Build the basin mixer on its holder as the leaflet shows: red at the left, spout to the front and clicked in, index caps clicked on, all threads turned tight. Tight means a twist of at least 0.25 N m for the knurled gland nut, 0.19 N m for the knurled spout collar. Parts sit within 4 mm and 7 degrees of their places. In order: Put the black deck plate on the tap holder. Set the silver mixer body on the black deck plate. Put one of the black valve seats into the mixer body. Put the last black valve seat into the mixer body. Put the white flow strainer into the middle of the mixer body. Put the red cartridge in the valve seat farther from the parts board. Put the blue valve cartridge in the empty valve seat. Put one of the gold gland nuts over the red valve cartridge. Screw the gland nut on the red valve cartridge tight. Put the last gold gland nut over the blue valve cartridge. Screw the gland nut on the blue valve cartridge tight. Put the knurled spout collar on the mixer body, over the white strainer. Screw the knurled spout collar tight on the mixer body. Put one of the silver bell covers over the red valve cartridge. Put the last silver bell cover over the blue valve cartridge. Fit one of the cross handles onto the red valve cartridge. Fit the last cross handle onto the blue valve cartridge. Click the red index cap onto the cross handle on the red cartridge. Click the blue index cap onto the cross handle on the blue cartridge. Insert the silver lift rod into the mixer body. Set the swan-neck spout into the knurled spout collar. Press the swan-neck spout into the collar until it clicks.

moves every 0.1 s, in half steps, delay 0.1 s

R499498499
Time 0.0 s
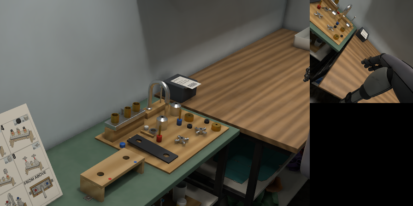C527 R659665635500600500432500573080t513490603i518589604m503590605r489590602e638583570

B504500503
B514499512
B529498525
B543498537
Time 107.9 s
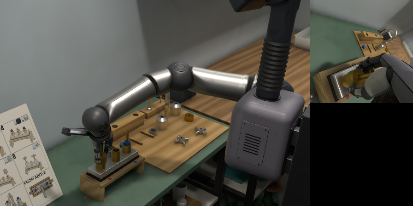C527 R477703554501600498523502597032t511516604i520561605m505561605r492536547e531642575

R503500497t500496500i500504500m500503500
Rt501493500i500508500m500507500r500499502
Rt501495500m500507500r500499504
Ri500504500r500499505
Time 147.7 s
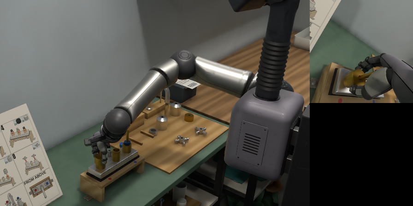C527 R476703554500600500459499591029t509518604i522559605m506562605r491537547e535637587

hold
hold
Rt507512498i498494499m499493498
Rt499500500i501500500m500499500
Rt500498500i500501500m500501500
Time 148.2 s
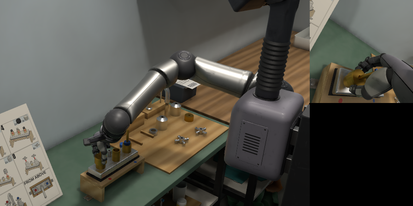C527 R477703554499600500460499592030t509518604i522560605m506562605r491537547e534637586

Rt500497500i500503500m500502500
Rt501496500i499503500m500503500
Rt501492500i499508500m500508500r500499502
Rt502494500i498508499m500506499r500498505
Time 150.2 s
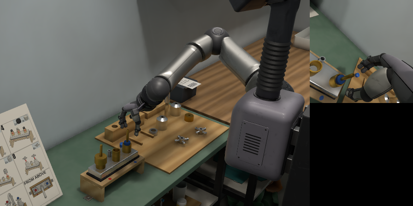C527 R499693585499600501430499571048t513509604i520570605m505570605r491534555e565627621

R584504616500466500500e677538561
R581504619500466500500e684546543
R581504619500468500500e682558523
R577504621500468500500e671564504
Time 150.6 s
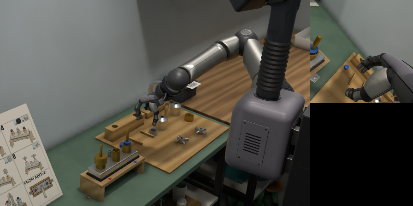C527 R512694603499600500418499558048t513509604i520570605m505570605r491534555e592632632

R577504621501468498500e660572490
R576504623501468498500
R575504624501468498500
R572504625500466500500
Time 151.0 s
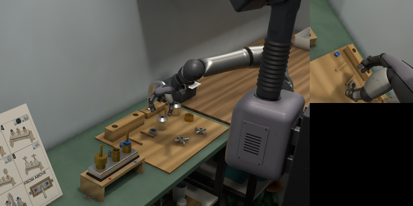C527 R524695622500600500410500543048t513509604i520570605m505570605r491534555e618642632

R570504626502466501500
R570504626502466501500
R569504628503468500500
R570510626503466500500
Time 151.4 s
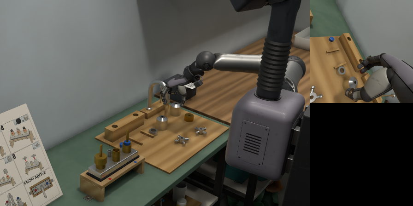C527 R535696642499600499403500526048t513509604i520570605m505570605r491534555e632651627

R569516625503464500500
R566534620500464500500
R559556612502466501500
R548580593503474500500
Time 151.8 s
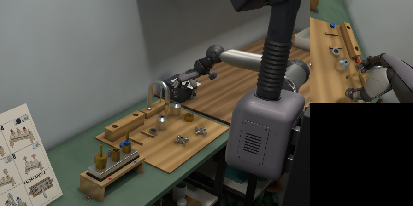C527 R546698662500600500400500508048t513509604i520570605m505570605r491534555e634653626

R536600570503484500500
R525602546
R514590524
R507564511
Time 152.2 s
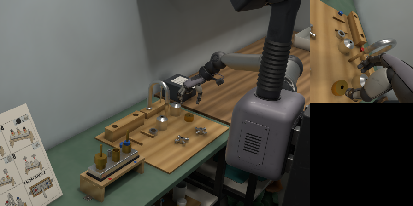C527 R552712675500600499400500497048t513509604i520570605m505570605r491534555e628650629

R503536503
hold
R500504497
hold
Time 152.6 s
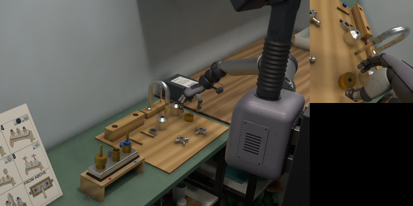C527 R553720676500600500400500496048t513509604i520570605m505570605r491534555e624649630

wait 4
R497498497
hold
hold
hold
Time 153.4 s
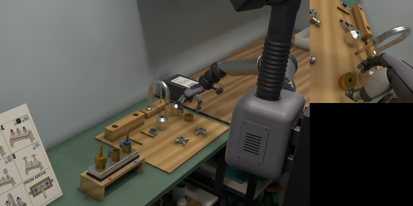C527 R553721676500600500400500496048t513509604i520570605m505570605r491534555e624649630

R501514498
R501532498
R503542500
R501540498
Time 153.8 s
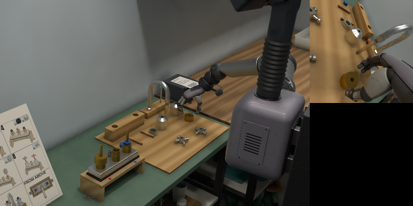C527 R553723676500600500400500497048t513509604i520570605m505570605r491534555e623649631

R501526498
hold
R500504497
hold
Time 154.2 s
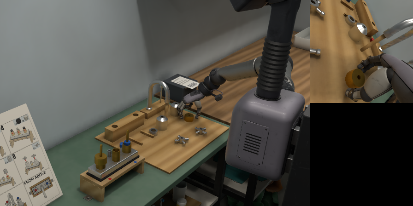C527 R553728676500600500400500496048t513509604i520570605m505570605r491534555e621649632

hold
Rt500505500i500496500m500496500
Rt500506500i500495500m500495500
Ri500495500m500495500
Rt500504500i500495500m500495500
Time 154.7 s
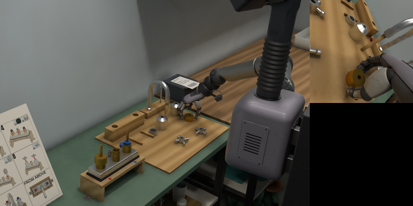C527 R553728676500600500400500496040t513513604i520566605m505566606r491534555e620649632

Rt500504500i500495500m500495500
Ri500495500m500495500
Rt500500501i500495500m500494500
Rt500502500i500499500m500498499
Rt501509499i499498500m500497499r500500499
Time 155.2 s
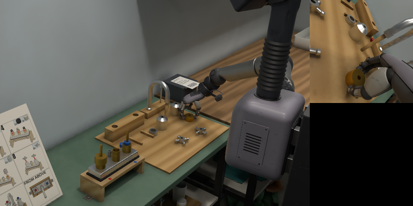C527 R553728676500600500400500496033t512514605i520561605m505560606r491534555e620649632

Rt501515497i499496499m500496498r500500497
R498496496501498498500t501515497i499494499m500495498
R494484488501496498500t501516497i500492498m500492498
R486470473500490500500t501515497r500500498
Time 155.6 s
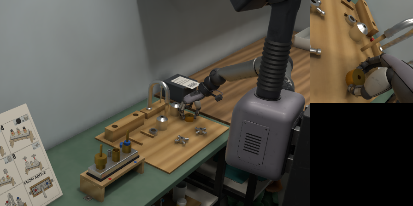C527 R553728676500600500400500496031t513517604i520561606m505560605r491534553e620649632

R471456443500478500500r500500498
R455448415500468500500r500500498
R444446394500458500500r500500498
R437444380500454500500
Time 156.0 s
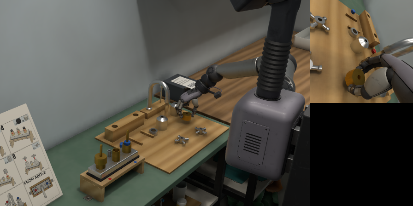C527 R549722668500600500401500485030t513517604i521560605m505560606r491534551e623649631

R435444376500450500500r500501498
R435442376500448500500
R434444375498448499500
R433444376498448499500r500501498
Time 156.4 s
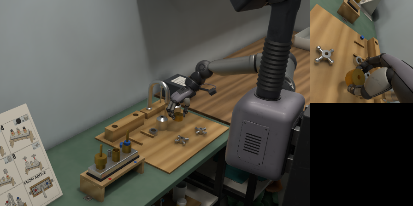C527 R539713649500600501409500459030t513517604i521560605m505560606r491535549e623647631

R431444375498450499500e443468513
R430444377499450502500
R428444375499450502500
R428444375499450502500
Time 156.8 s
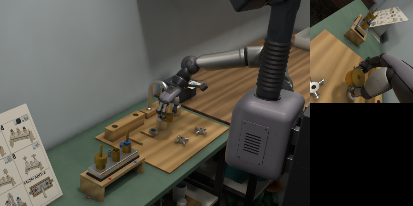C527 R528705630500600500423500436030t513517604i521560605m505560606r491536547e615642633

R427444377498452499500
R426444379498452499500
R424444380500452500500
R424444380500452500500
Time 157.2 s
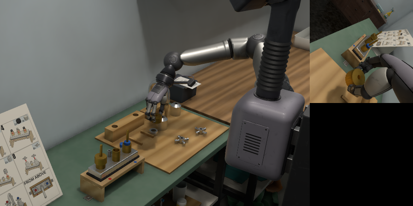C527 R516696611501600500443500418030t513517604i521560605m505560606r491536547e601635633

R423444379499452502500e383470473
R423446379499452502500e382474464
R423446382499452502500e383482457
R429454387500454500500
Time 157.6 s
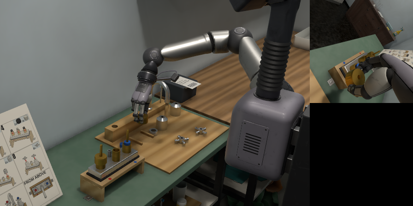C527 R504688593500600500466500406030t513517604i521560605m505560606r491536547e583629629

R445476409498464499500
R462500436500474500500
R480512464
hold
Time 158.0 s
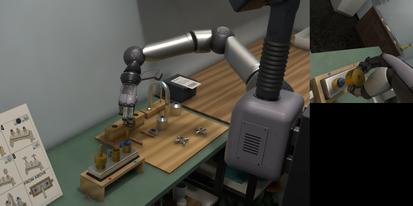C527 R496685580501600500485500401030t513517604i521560605m505560606r491536547e567627622

R498502493499498502500
hold
hold
hold
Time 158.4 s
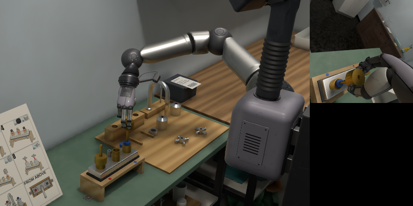C527 R495686579500600500487500401030t513517604i521560605m505560606r491536547e565628621

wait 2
R503500497
Rt502515497i498492499
hold
R501498498
R501498498
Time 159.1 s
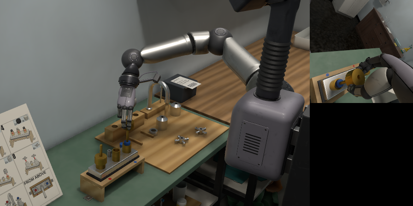C527 R495686579500600499487499401031t513517604i520561606m505560606r491536547e565628622

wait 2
R500500497
R500502497
R500508497
R500512497
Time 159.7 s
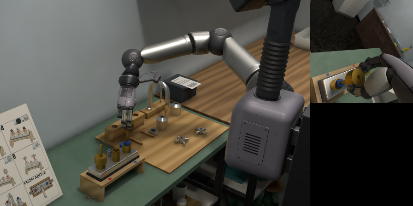C527 R495686579500600499486499401031t513517604i519561606m505560606r491536547e565628622

R500516497
R500518497
hold
hold
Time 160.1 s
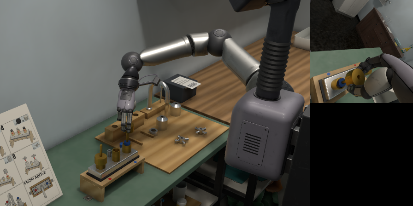C527 R495689579500600499486499401031t513517604i519561606m505560606r491536547e565629622

hold
hold
hold
Rt500515497i500492498e499514504
Re504530511
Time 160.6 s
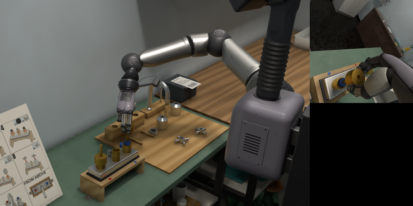C527 R495689579500600499487500401031t513517604i519561606m505560606r491536547e564630622

Re503550515
Re503558515
Re504560514
Re504562511
